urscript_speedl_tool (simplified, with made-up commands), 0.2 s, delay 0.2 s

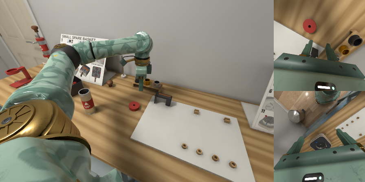R 339 101 -100, 0 100 0, -62 0 78, 110. L 23 341 493, 0 100 0, 8 0 100, 44. Base. Head 52 37. Camera 450, 0 61 80, 100 0 0

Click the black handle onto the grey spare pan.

right: speedl(in_tool([0.000, 0.000, 0.000, 0.00, 0.00, 0.00]), a=5)
right: rq_move(0)
left: speedl(in_tool([-0.130, 0.016, 0.008, 0.00, -0.02, 0.36]), a=5)
left: rq_move(152)
set_base([0.000, 0.000, 0.00])
set_head([0.00, 0.00])
